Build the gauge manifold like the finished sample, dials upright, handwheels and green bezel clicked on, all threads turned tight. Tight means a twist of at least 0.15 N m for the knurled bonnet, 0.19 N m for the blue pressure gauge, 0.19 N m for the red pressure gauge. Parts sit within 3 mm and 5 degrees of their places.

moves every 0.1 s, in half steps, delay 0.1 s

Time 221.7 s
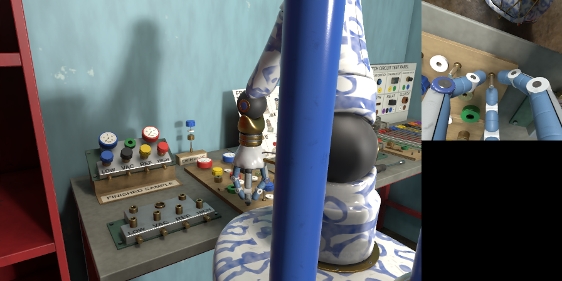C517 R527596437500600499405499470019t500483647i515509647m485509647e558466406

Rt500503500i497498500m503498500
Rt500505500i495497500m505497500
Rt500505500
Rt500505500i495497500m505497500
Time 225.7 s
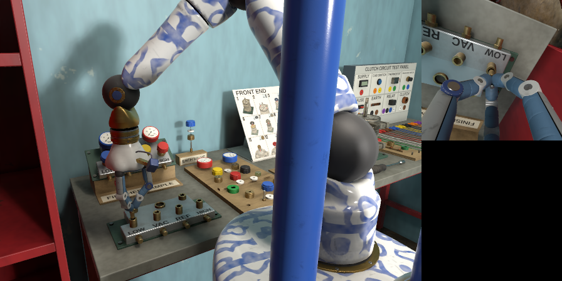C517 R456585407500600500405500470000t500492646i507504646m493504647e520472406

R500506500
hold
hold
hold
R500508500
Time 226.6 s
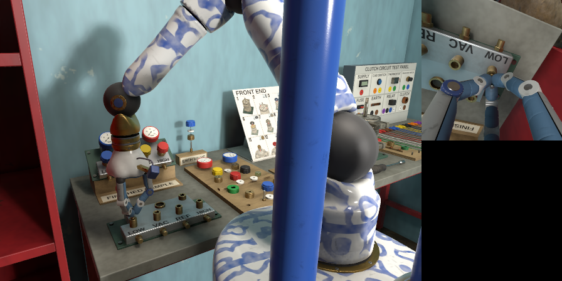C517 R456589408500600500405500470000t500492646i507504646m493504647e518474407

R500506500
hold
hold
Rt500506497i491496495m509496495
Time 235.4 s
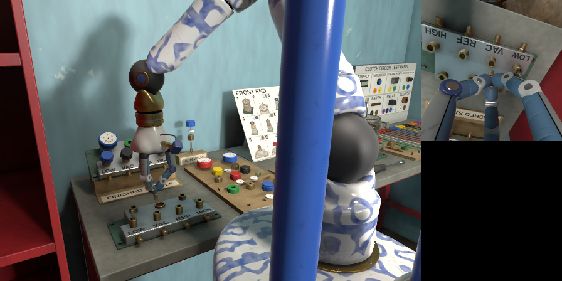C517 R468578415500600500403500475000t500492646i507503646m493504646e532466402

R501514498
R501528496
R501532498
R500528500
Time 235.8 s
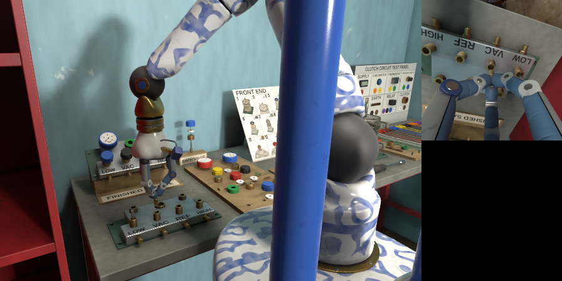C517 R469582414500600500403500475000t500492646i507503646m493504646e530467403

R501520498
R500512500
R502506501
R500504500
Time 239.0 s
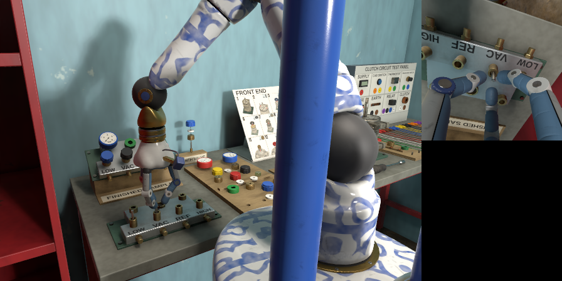C517 R470585415500600500403500475018t500483647i515508647m485508646e529469406

R574462532
R591474539
R598486543
R600496544
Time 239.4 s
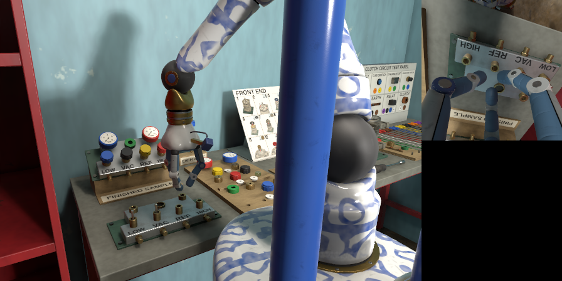C517 R487578423500600500403500475018t500483647i515508647m485509646e541462399

R598502543
R596506542
R598510543
R598512543
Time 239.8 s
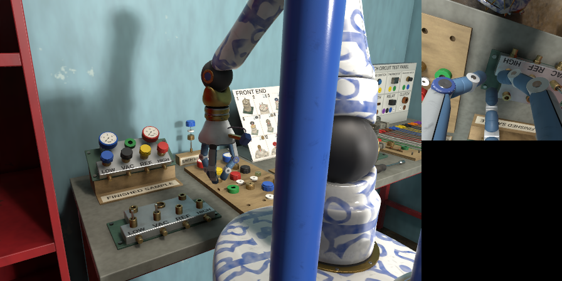C517 R508579432499600500403499475018t500483647i515508647m485509646e551460394

R599514541
R599518541e544508514
R597522541e547512519
R592524541
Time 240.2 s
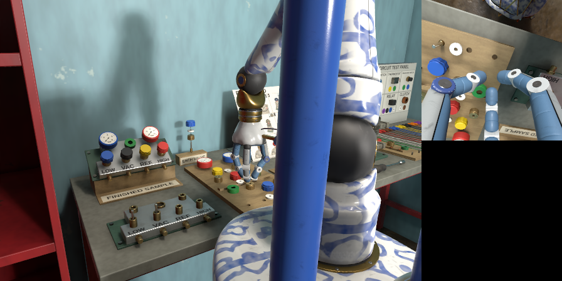C517 R530582441500600500403499475018t500483647i515508647m485509646e559460395

R587524538
R576524533
R559520526
R538514519
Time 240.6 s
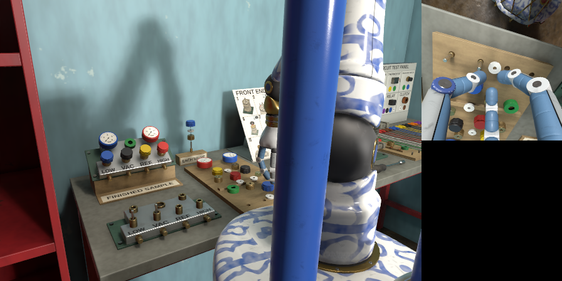C517 R547588449500600500403499475018t500483647i515508647m485509646e569464399

hold
hold
hold
hold
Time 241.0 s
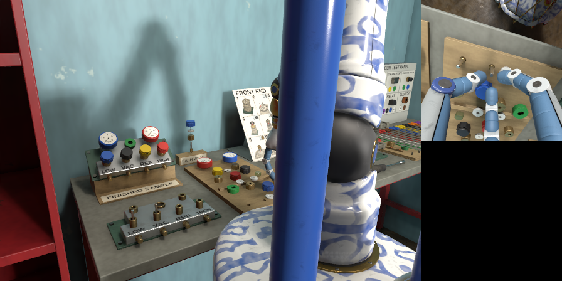C517 R551589450500600500403500475018t500483647i515508647m485509646e571465401

R500520500
R498538499
R498538501
R500526500
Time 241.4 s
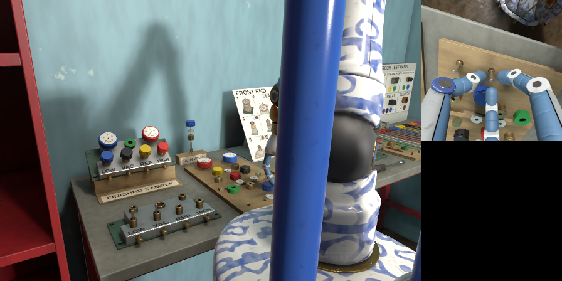C517 R550594451500600500403500475018t500483647i515508647m485509646e571467404

R501512498
hold
hold
R500500500t500503500i498499500m502499500
Rt500506500i496498500m504498500
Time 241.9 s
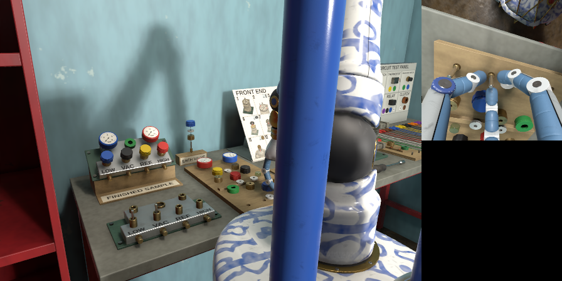C517 R550596450500600500403500475018t500483647i515508647m485509646e571469407

Ri496498500
Rt500506500i495498500m504498500
Rt500506500i495497500m504498500
Rt500506500i495497500m504498500
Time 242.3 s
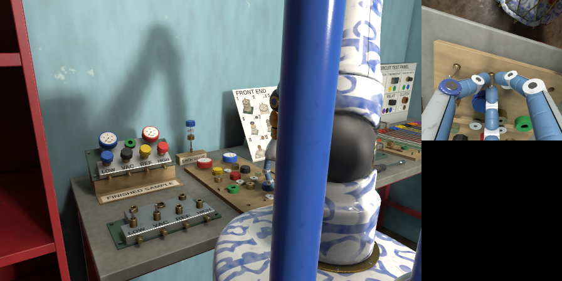C517 R550597450500600500403500475007t500490647i511506647m489506646e571469407

Rt500505500i495497500m504498500
Rt500503498i496498498m503498498
Rt500508495i490494493m509494494
Rt500512492i484491489m515491490
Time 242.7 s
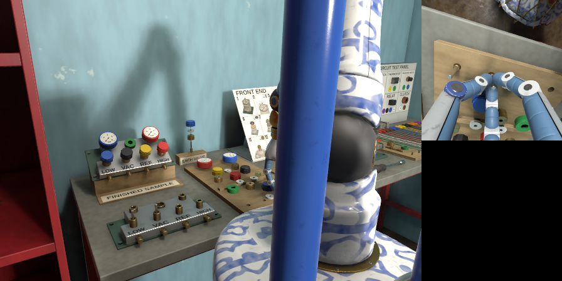C517 R550596450500600500403500475002t500493647i508505648m491506647e571469407

R500498500t500513492i484490488m516491489
R500488500i484491489
R498476499
R488462497t500511494
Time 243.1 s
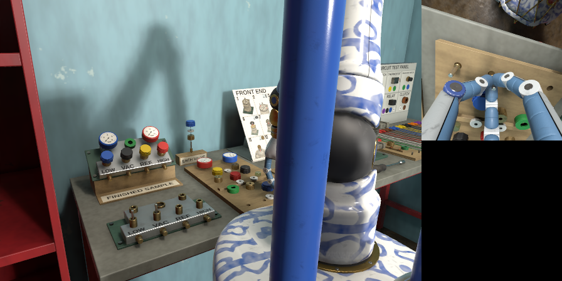C517 R550595450500600500403500475000t500495646i508504646m491505646e571468406

R473454491
R446458477
R420466466
R407470462
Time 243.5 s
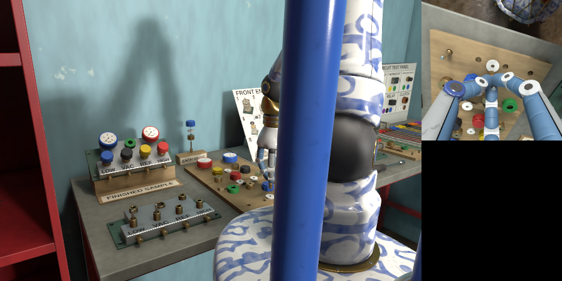C517 R542586447500600500403501475000t500494646i508504646m491505646e567464399

R405474462
R405478460
R405480460
R405482462
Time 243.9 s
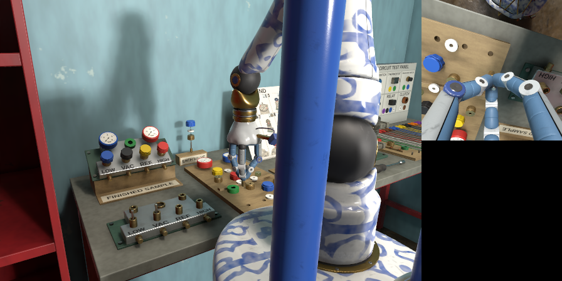C517 R521581438501600500403501475000t500494646i508504646m491505646e557460394

R401484461
R405488462
R405490462e472508519
R408494463i484493490m516493490e470512525
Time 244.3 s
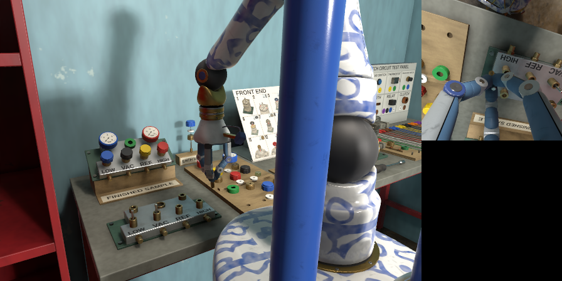C517 R500578430501600500403501475000t500494646i508504646m491505646e549460394

R416498465
R431502471
R450504478
R474502489
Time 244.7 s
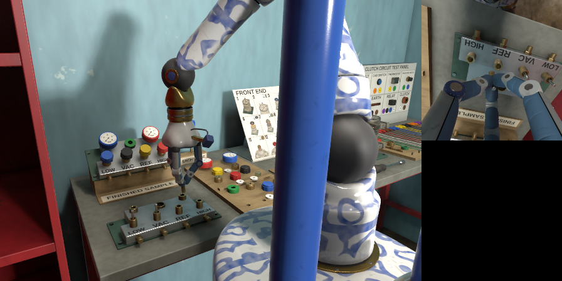C517 R483577422501600500403501475000t500494646i507504646m492505646e542463399

hold
R500500500
hold
R500502500
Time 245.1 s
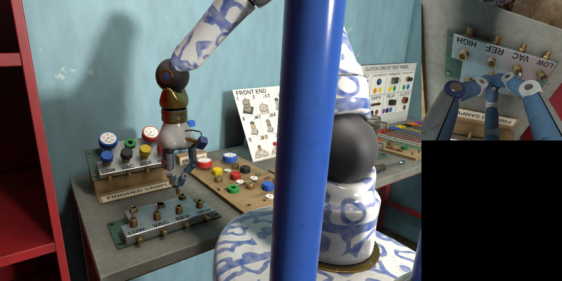C517 R481578422500600500403500475000t500494646i507504646m492505646e540463400

R502514499
R502528499
R501532498i483493489
R500528500
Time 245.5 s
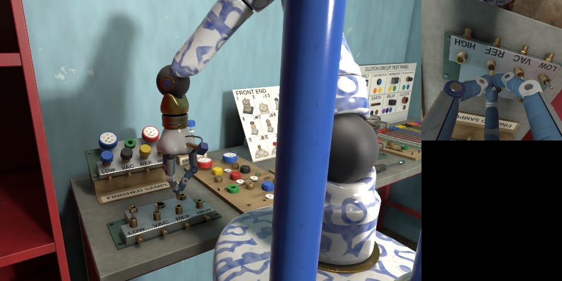C517 R482582421500600500403500475000t500494646i507504646m492505646e539464402

R500518500
R502510501
R502508501
R500506500
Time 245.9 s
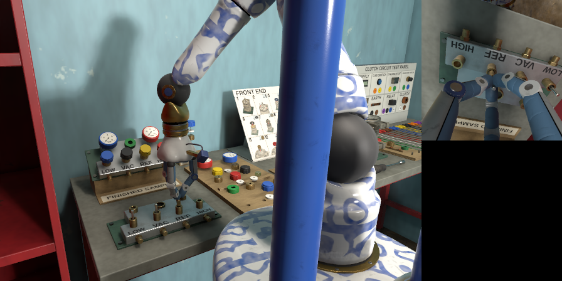C517 R482585421500600500403500475000t500495646i507505646m492505646e537466405

hold
hold
R502508501
R502518501
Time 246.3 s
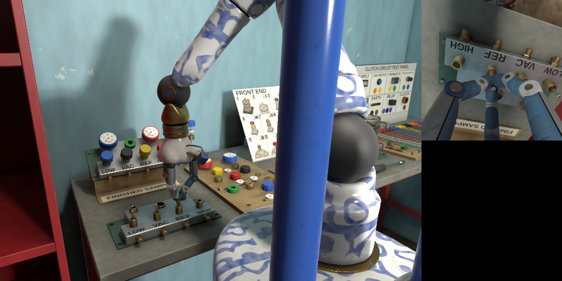C517 R482586421500600500403500475000t500495646i507505646m492505646e537466405

R502518501
R501514502
R502508501
R500506500
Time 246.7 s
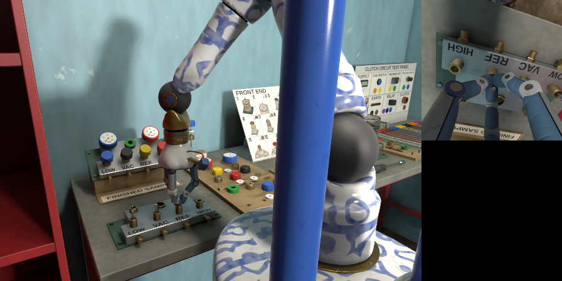C517 R482590422500600500403500475000t500495646i507505646m492505646e535468407

R500502500
hold
hold
Rt500508496i487494492m513495493
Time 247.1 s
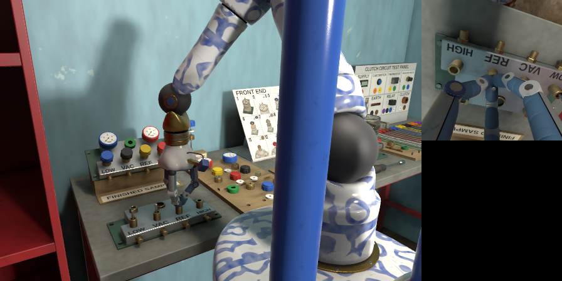C517 R482590422500600500403500475000t500495646i507505646m492505646e535468408

Rt500503499i495498498m505498498
Rt500499500i501500500m499500500
Ri501501500m499500500
Rt500498499i501501499m499501499
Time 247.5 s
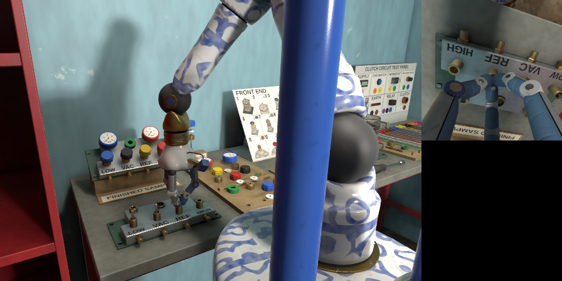C517 R482590422500600500403500475003t500493647i509506647m490506647e535468408

Rt500498499i501501499m498501499
Rt500493500i505503500m495503500
Rt500491500i506503500m494504500
Rt500493501m496502501
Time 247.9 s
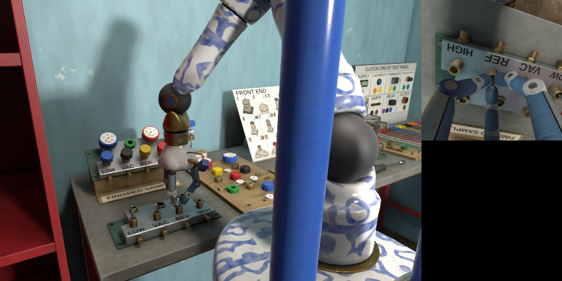C517 R482590422500600500403500475011t500488646i512507646m487508646e535468408

Rm499500500
R500498500i501500500
R500488500m501500500
R504474501
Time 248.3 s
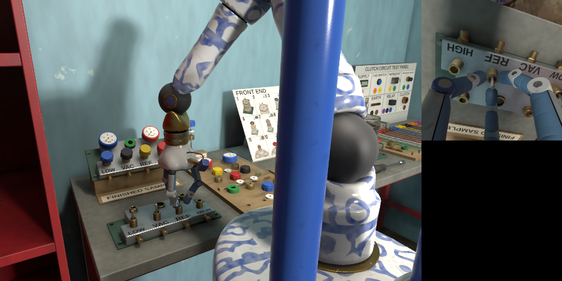C517 R482590422500600500403500475019t500483647i515509646m485509646e535468408

R521464508
R542462520
R566470530500502500500
R583478537
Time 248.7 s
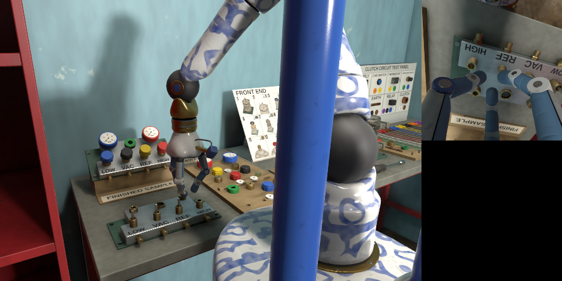C517 R488583425500600500403500475019t500483647i515509646m485509646e541464403

R593488540
R594494542
R596500542
R595502540500502500500e543498495
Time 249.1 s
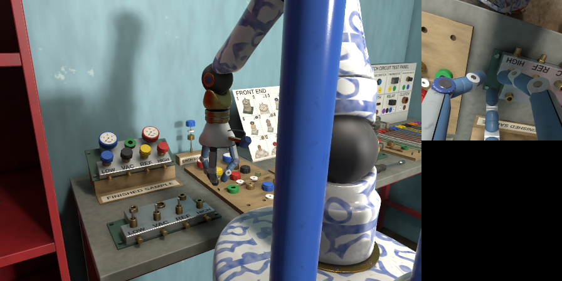C517 R508580434499600500403500476019t500483647i515509646m485509646e551461396

R595506540e542502499
R594508542e537506502
R592510541e536508505
R593512540501502498500e538510512
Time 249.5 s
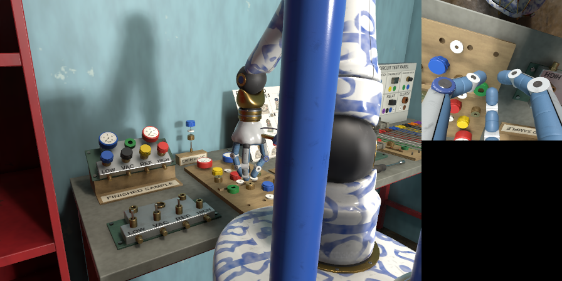C517 R529582443499600500403499476019t500483647i515509646m485509646e560461396

R595516540e541514515
R593516540e543518518
R587518538
R579520536501502498500
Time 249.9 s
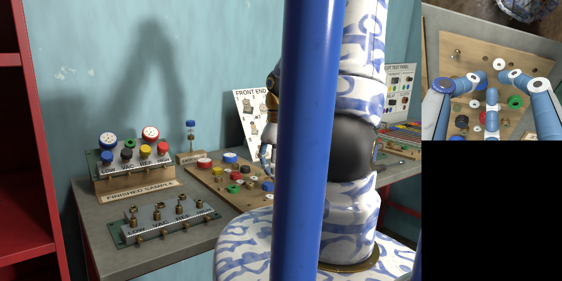C517 R549585451499600499403499477019t500483647i515509646m485509646e570464399

R567518528
R548514521
R524506511
R507502504
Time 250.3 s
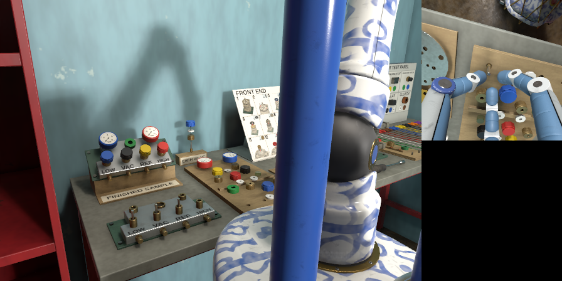C517 R562589457499600499402499478019t500483647i515509646m485509646e577468402

hold
hold
R498520499
R498538501
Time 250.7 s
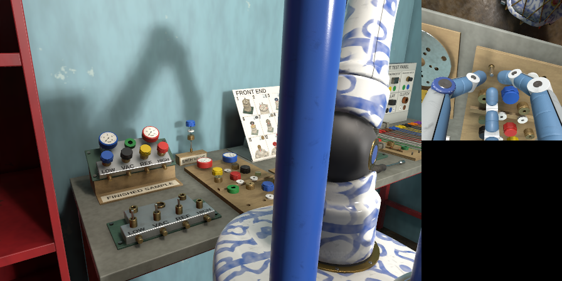C517 R562589457500600500402500478019t500483647i515509646m485509646e578468403

R498536501
R500524500
R501512498
R500504500
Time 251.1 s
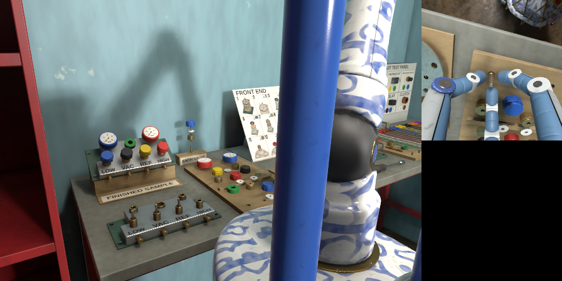C517 R562596457500600500402500478019t500483647i515509646m485509646e579472408

hold
hold
Rt500506499i496498500m504497500
hold
Rt500505500i496498500
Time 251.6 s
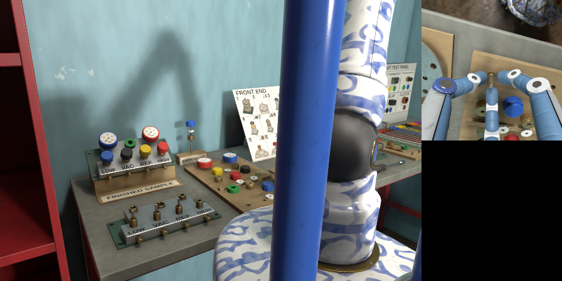C517 R562597457500600500402500478014t500486646i514508646m487508647e579472408

Rt500504500i496498500m504498500
Rt500504500i496498500m504498500
Rt500505500i496497500m504498500
Rt500504500i496497500m504497500
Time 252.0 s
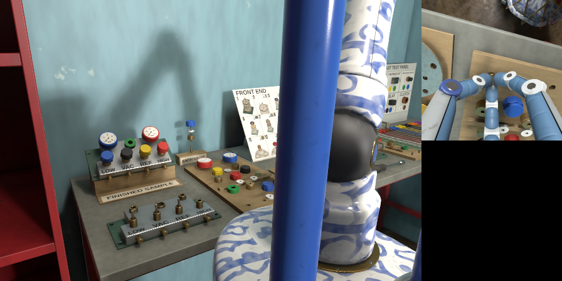C517 R562597457500600500402500478005t500491646i509506647m491505647e579472408

Rt500502499i497498498m504498498
Rt500506496i491495494m510494494
Rt500511493i485491489m515491489
R500494500t500512492i484491489m516491489
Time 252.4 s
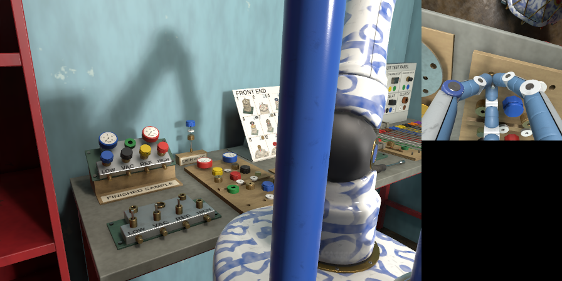C517 R562597457500600500402500478001t500492646i508505646m492504647e579472408

R500482500t500511493i485492490
R494468498m515492490
R485458494
R463456484
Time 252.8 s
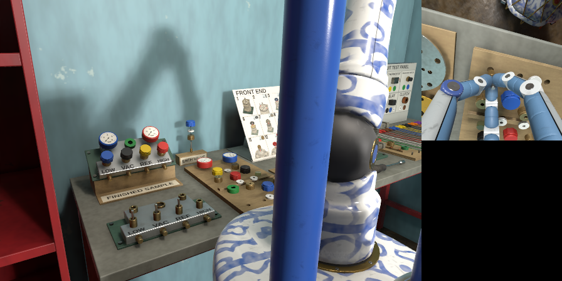C517 R561592457500600500402500478000t500493645i508504646m493504646e578470405

R433462472500500500500
R412468464
R407472462
R407476462
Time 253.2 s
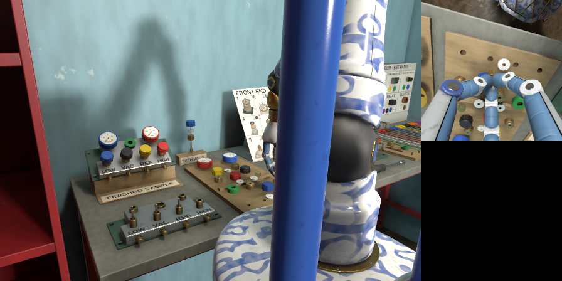C517 R546584451500600501402500478000t500493645i508504646m493504646e569464399

R407480462
R405482462
R405482462
R405484460e472496497
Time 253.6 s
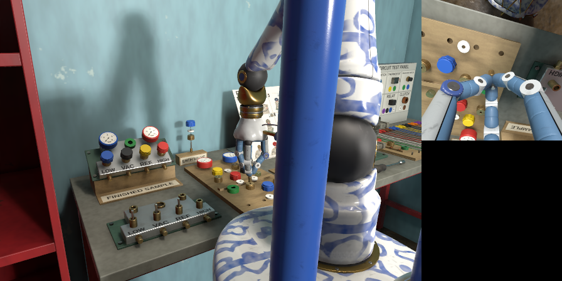C517 R525579442500600500402501478000t500493645i508504646m493504646e559460395

R405488460
R407492462
R410496465
R423502469
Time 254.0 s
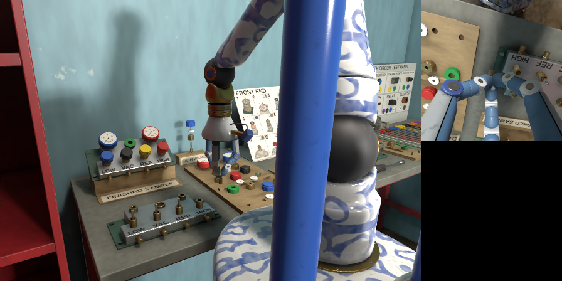C517 R505577433501600500402501478000t500493645i508504646m493504646e552460395

R438504475
R461504483
R485502494
hold
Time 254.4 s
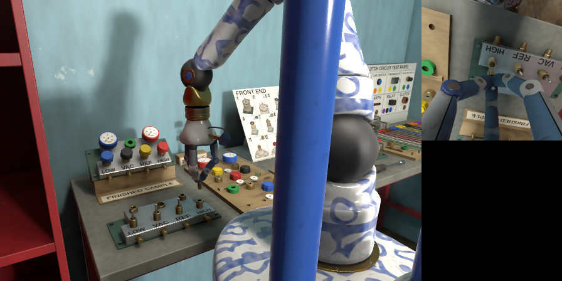C517 R494578429500600500402500478000t500493645i508504646m493504646e547461398

hold
hold
hold
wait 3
R500514500
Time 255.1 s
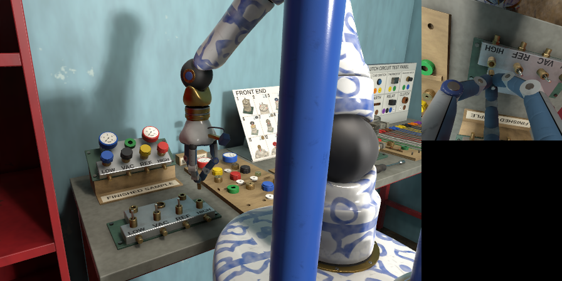C517 R494578429500600500402500478000t500493645i508504646m493504646e547461398

R500528500
R498532499
R501528498
R501520498
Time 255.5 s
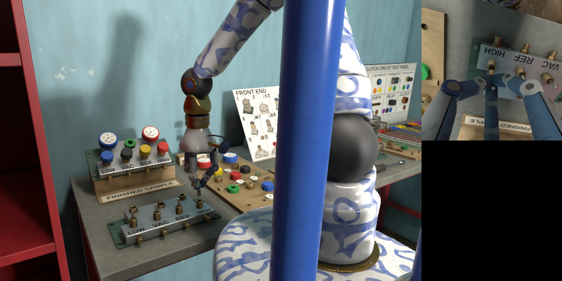C517 R494583429500600500402500478000t500493645i508504646m493504646e545463402

R500512500
R500506500t500510494m516493489
R500506500
hold
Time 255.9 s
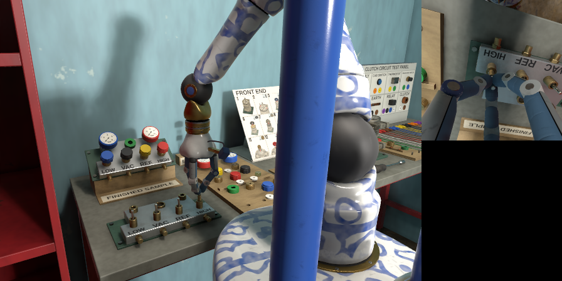C517 R494586429500600500402500478000t500493645i508504646m493504646e544465404

hold
hold
R502508501
R502516501
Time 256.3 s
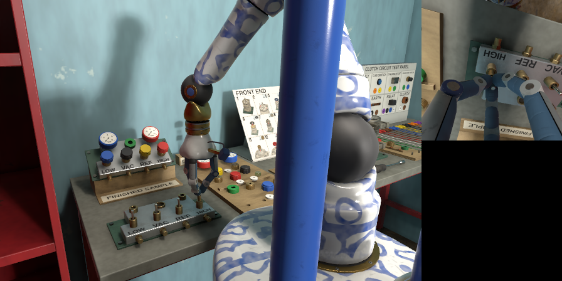C517 R494586429500600500402500478000t500493645i508504646m493504646e544465405

R502518501
R500514500
R502510501
hold
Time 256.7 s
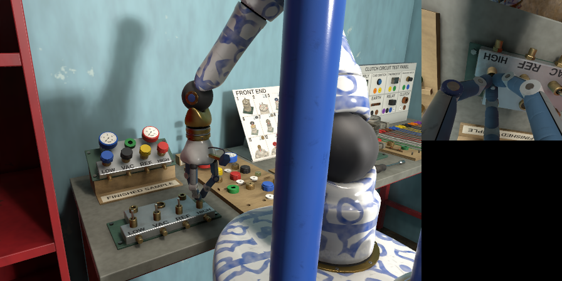C517 R494590429500600500402500478000t500493645i508504646m493504646e543466407

hold
R500500500
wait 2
Rt500508496i488494493m512494493
Rt500503499i496498498m504498498
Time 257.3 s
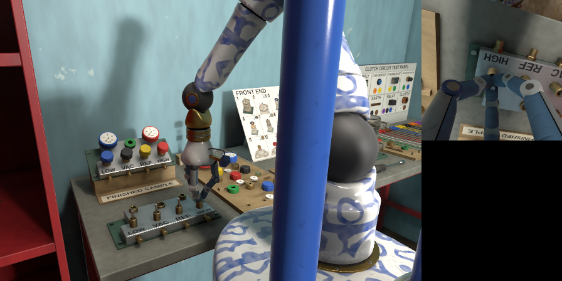C517 R494591429500600500402500478000t500493645i508504646m493504646e543467407

Rt500499500i501500500m499500500
Rt500499500i501501500m499501500
Rt500498499i501501499m499501499
Rt500498499i502501499m499501499
Rt500494500i505503500m495503500
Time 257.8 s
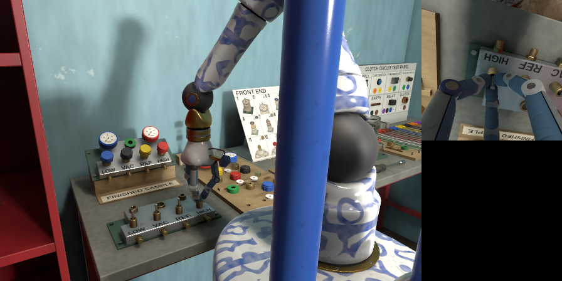C517 R494590429500600500402500478005t500491646i510506646m491505646e543467407

Rt500488501i510506501m490506501
Rt500485501i512507501m487508501
Rt500488501
Ri506503500
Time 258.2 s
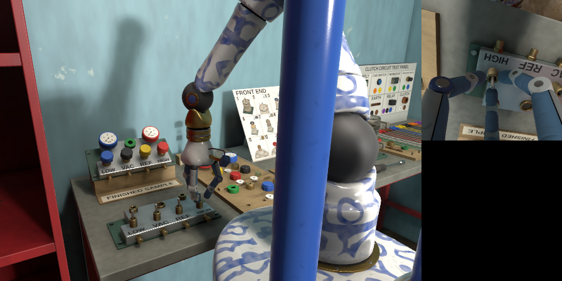C517 R494590429500600500402500478025t500479646i518510646m482510646e543467407

hold
R500498500
R500488500m499500500
R501476502500498500500
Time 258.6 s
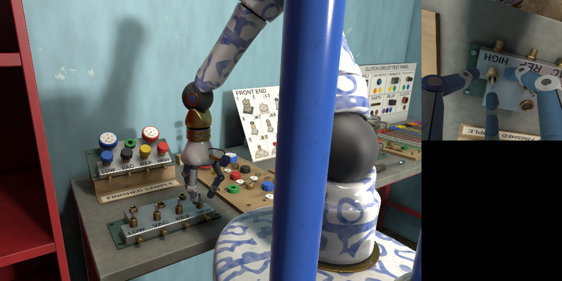C517 R494590429500600500402500478038t500473647i524513646m477514647e543466407

R506464516500486500500
R509458536500470500500
R519468561500458500500
R525482583500448500500e542524542
